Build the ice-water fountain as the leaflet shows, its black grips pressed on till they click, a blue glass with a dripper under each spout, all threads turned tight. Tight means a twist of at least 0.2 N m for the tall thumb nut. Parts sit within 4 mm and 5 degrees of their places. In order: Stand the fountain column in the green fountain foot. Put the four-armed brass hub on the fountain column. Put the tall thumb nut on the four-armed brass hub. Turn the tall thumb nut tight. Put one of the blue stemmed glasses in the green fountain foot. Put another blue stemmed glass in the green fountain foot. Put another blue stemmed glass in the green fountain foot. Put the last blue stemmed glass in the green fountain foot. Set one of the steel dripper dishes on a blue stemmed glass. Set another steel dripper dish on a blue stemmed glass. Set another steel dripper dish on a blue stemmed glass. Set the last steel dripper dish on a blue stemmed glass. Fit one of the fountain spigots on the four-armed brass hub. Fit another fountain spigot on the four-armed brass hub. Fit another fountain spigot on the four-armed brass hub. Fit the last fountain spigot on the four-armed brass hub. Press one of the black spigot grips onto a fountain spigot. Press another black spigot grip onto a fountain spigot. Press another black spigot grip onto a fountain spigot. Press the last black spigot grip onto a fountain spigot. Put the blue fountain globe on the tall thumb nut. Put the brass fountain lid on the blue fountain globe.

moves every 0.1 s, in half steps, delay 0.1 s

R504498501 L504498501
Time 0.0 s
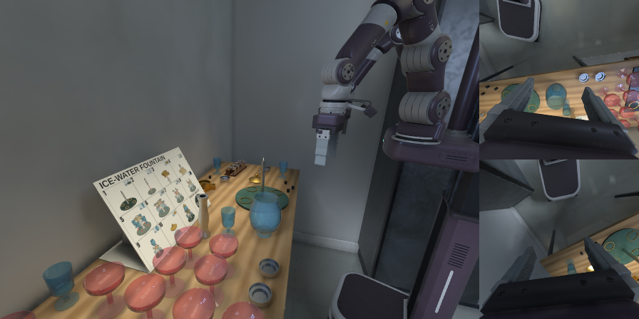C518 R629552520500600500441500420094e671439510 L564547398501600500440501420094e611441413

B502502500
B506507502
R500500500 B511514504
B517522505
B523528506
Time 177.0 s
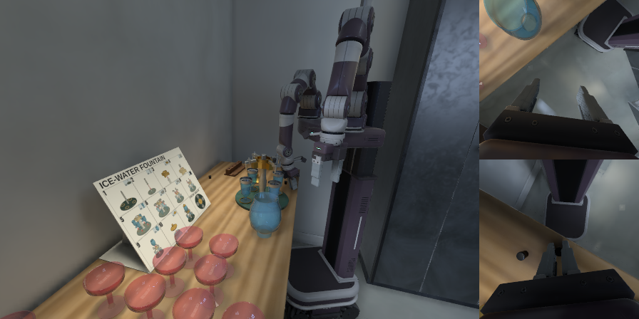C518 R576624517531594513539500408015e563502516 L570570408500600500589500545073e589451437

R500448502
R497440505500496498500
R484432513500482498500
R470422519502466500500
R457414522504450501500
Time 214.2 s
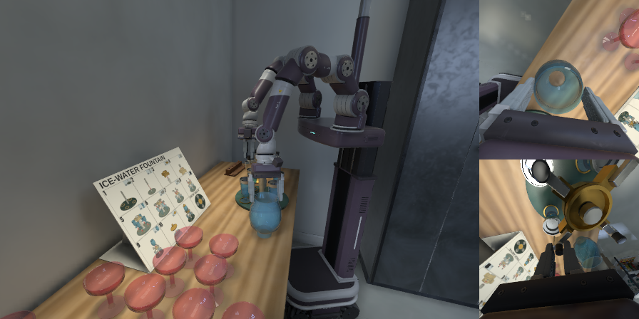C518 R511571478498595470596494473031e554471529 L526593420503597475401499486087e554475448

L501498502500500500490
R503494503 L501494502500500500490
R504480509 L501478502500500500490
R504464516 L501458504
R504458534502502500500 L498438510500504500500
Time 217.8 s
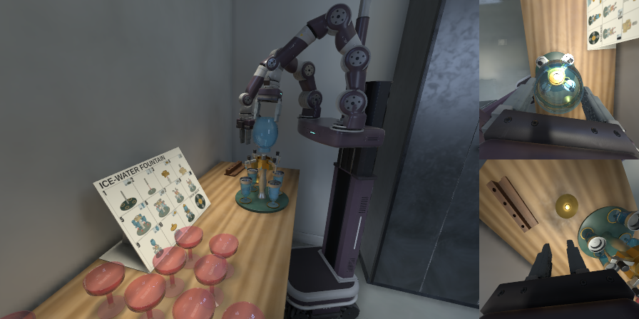C518 R509568540500600500573500431031e553458553 L530531487486597479415499553087e593435482

L502528499
L502524499
L504520499
L504516501
L504518501
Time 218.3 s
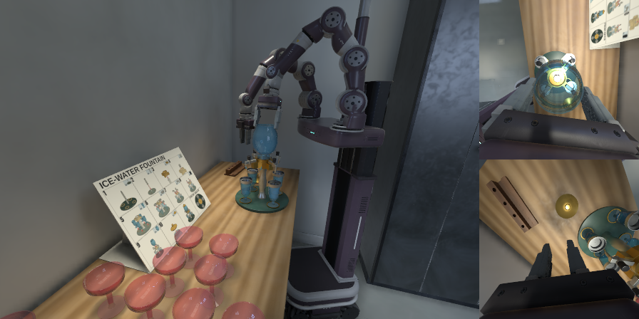C518 R509569540500600500573500431031e553458553 L530539487486597479415499553087e589437483

L502520500
L502512500
hold
hold
R512516501500498500519 L502504500500500500510
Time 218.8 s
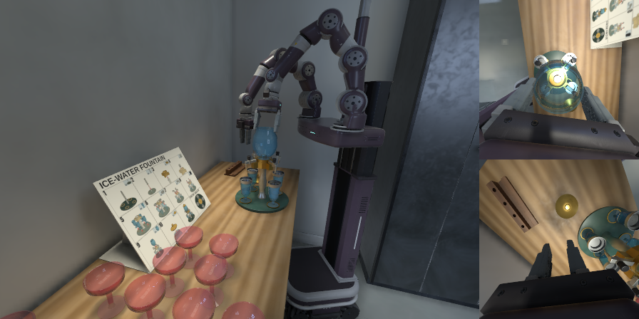C518 R509569540500600500573500431031e553458553 L531542487486597479415499553087e586438484

R522536503502494499500 L502500500
R529552507505488495500 L502482499
R539564510510480492500 L503460495500498500500
R547574510515472489500 L512452476502488499500
R548582512520466486500 L523456450504474499500
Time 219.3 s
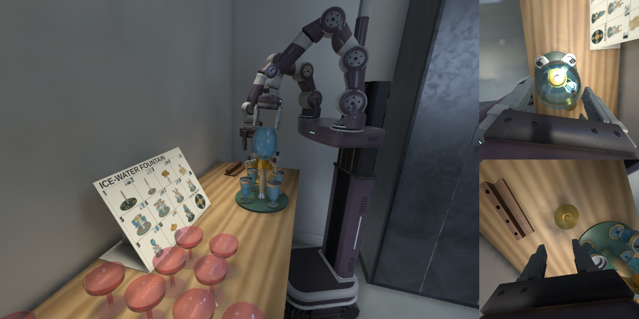C518 R516582542504600506581500441050e549464551 L531537486487597479414499551094e589437483

R545582511521468489500 L532474423505454497500
R541578510517472492500 L538494406507434496500
R529570507511482497500 L539510403509422498500
R519560505506492500500 L538520406511416499500
R512548503 L537526412510414501500
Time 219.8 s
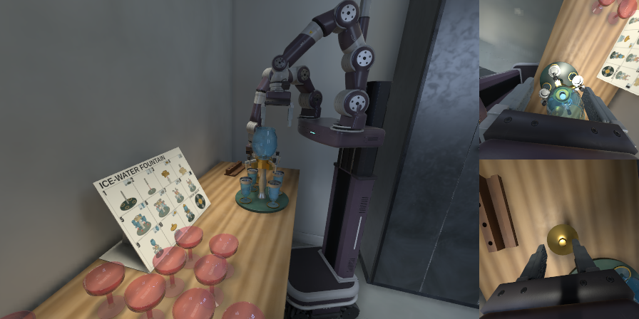C518 R526604545510597523592500462050e544482542 L539534464499599483400499498094e595434476

R504536501 L535530418510414502500
R502518500 L535534418509414504500
R502504500 L534538416507416504500
L532540415507420506500
L531540419504428507500
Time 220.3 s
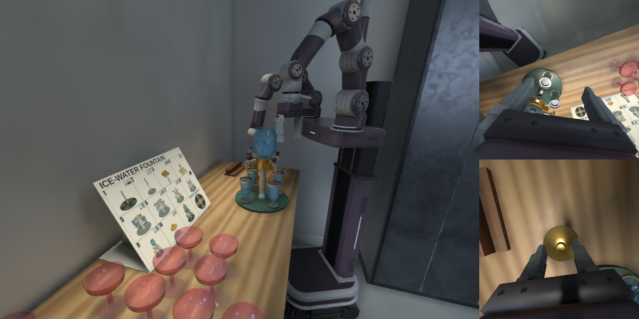C518 R527611545509597524593500462050e542490540 L548544440504600497432500426094e591437465

L528534429502442507500
L524528438501458504500
L521522452498474501500
L515516465498488501500
L509508482
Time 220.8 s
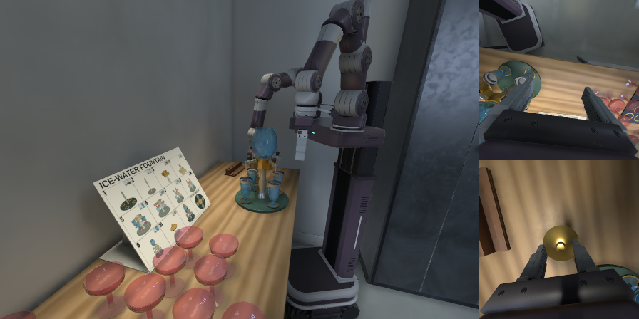C518 R527611545509597524593501462050e542489540 L554552423500600500468501405094e588441453

hold
hold
hold
hold
hold
L501498502
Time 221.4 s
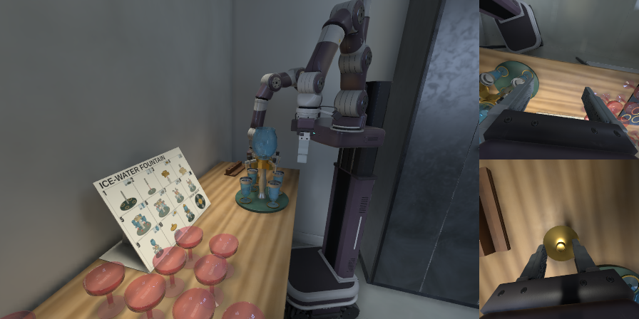C518 R527611545509597524593501462050e542489540 L554553422500600500468500405094e588442451

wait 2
R502516500500498498500
R502532499
R502534499 L501498502
R502530500
R501518502
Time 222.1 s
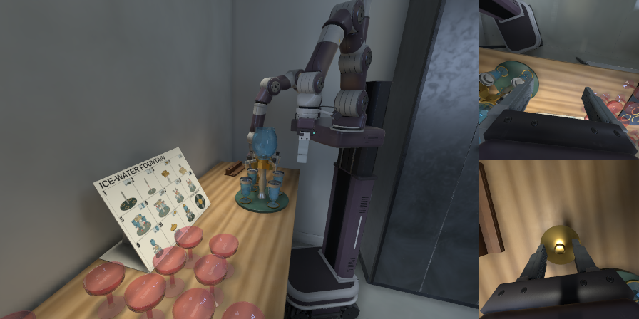C518 R527616544510596524593500463050e541495539 L554553422500600500468500405094e588442452

hold
hold
R502498500500500500460
R502498500500500500460 L501498502
R501498502500500500464
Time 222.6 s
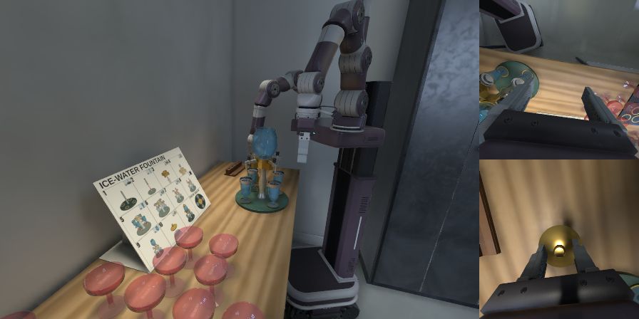C518 R527619544510596524593500463036e540497539 L554553422500600500468500405094e588442452

R501498502
R502496500
R502478500
R500456498500498500500
R501438494500488500500
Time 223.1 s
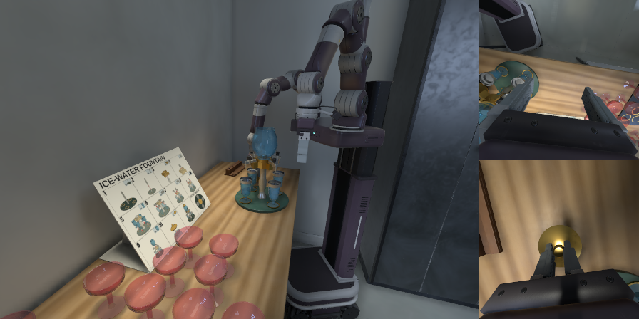C518 R527616544510597524593500463020e541495539 L554553422500600500468500405094e588442452

R505424489500474500500
R504408483500458500500
R504398476500446498500
R504392474500434498500
R505390472500426498500
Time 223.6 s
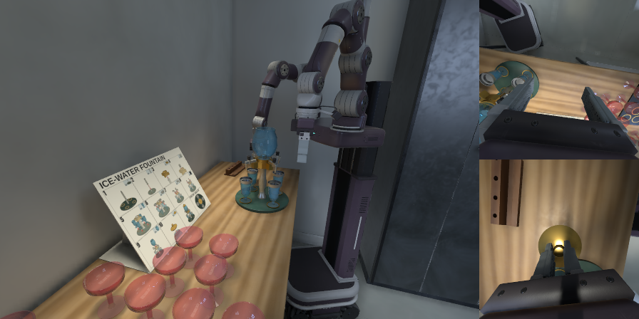C518 R528592539500597526600500499020e550475538 L554553422500600500468500405094e588442452

R505388470500420498500
R504388468500416498500
R504390466500416498500
R505392464500414500500
R504392462500414500500
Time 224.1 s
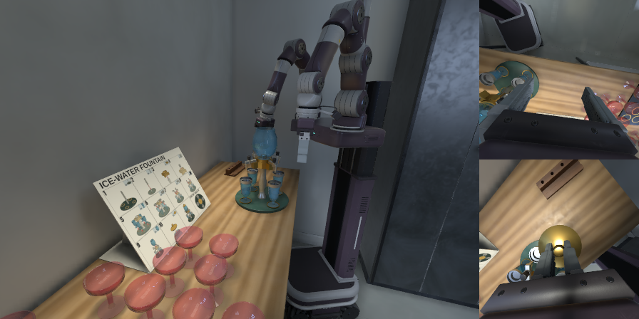C518 R529561530482597519572500570020e568451542 L554553422500600500468500405094e588442452

R504392458500416500500
R506394452500420500500
R507398446500426498500
R505408439499436498500
R504424435498446500500
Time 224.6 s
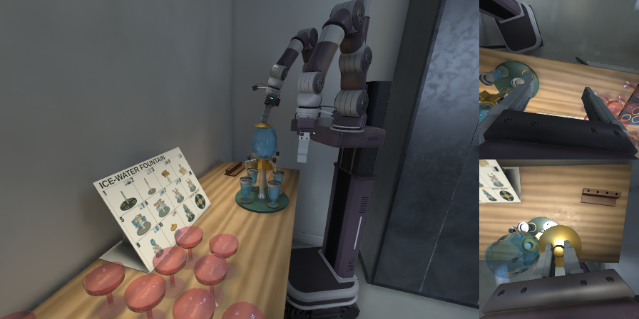C518 R531533516474597502505499600020e585436552 L554553422500600500468500405094e588442452

R501454432498460500500
R498482434498472500500
R495502447498484500500
R495510464
R499506481
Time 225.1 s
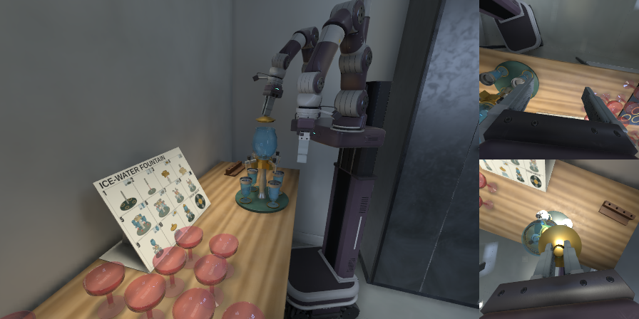C518 R530525500475597494477500597020e585436549 L554553422500600500468500405094e588442452

hold
hold
hold
R501502488
R499504473
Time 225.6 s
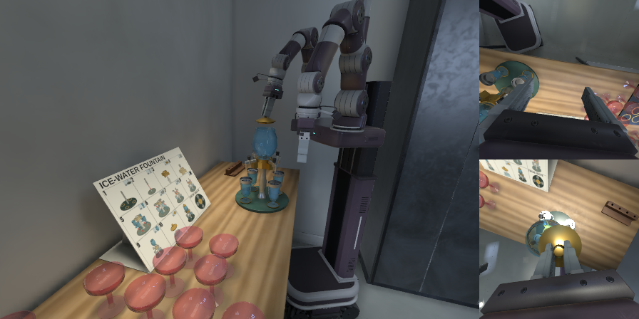C518 R530526498475597494477500597020e584437547 L554553422500600500468500405094e588442452

R498504468
R497506470
R499506473500500502500
R501504473
R501508482
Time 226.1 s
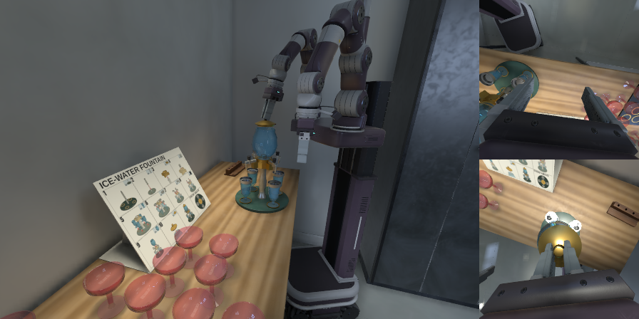C518 R529528489475597494477500597020e581440541 L554553422500600500468500405094e588442452

R500514492
R500516498
R501516502
R503510503
R503502503
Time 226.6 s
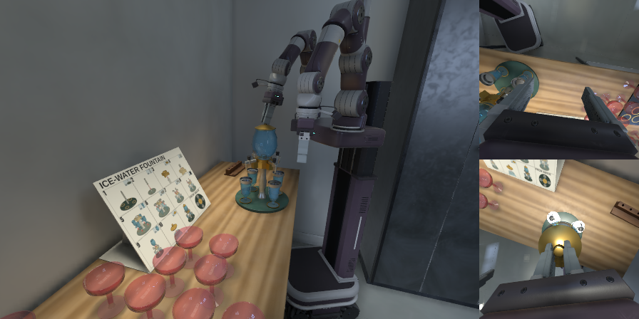C518 R528532487474596494477500597021e580442538 L554553422500600500468500405094e588442452

hold
hold
R503502503500500500539
hold
hold
hold
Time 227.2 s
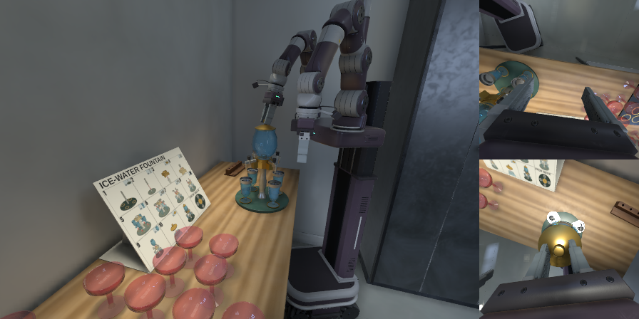C518 R529533487474596494477500597053e580442538 L554553422500600500468500405094e588442452

R501486502
R501466502
R510456517500508498500
R525460539501520496500
R534472562500540494500
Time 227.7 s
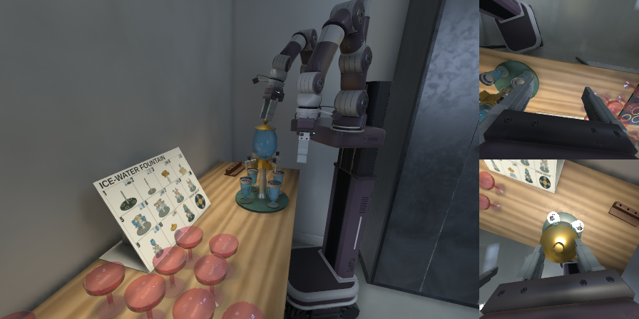C518 R529527488475597495480500598059e581440540 L554553422500600500468500405094e588442452

R539486584500566492500
R534496593501582490500
R524502591499588489500
R515508586497590489500
R508512582495590488500
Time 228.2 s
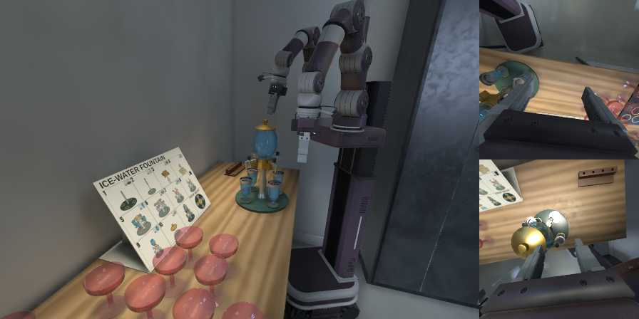C518 R538524509483598506540502592059e588435551 L554553422500600500468500405094e588442452

R500514581494588490500
R492518579494588492500
R485524577493588496500
R475530574490588498500
R470532569490580498500
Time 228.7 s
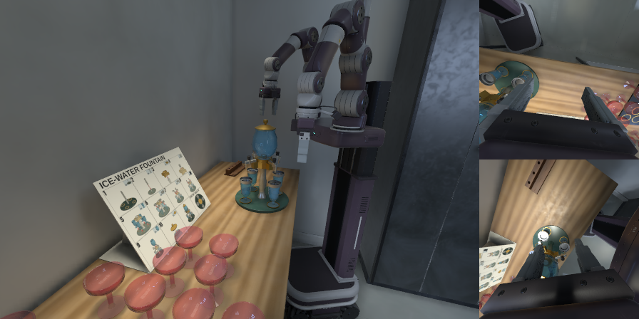C518 R536529530497600506595501531059e587434558 L554553422500600500468500405094e588442451

R466534562494566499500
R469534550498546501500
R474528537500526502500
R482518522500512502500
R493508511
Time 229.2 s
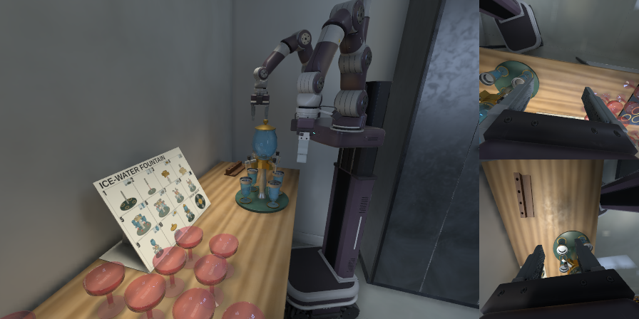C518 R527537544500600500598500479059e579437561 L554553422500600500468500405094e588442452

hold
hold
hold
hold
R501500502
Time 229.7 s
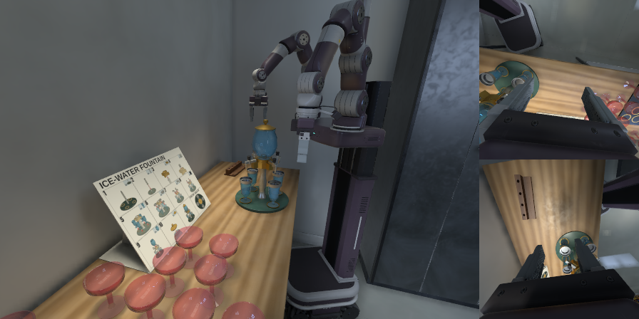C518 R526539545500600500597500477059e578437561 L554553422500600500468500405094e588442452

hold
hold
hold
hold
hold
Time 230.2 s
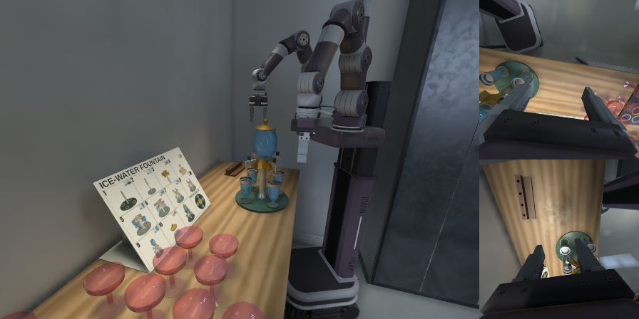C518 R526539545499600500597501477059e578437561 L554553422500600500468500405094e588442452

hold
hold
hold
hold
hold
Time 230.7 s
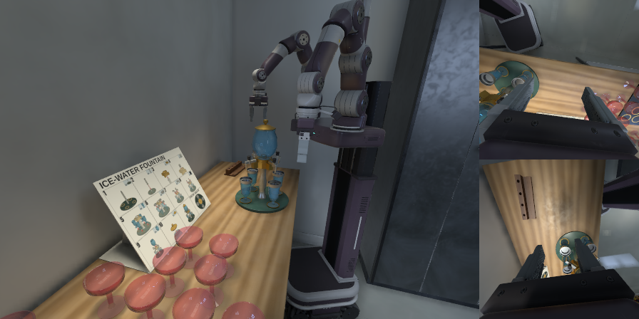C518 R526539545499600500597501477059e578437561 L554553422500600500468500405094e588442452

done
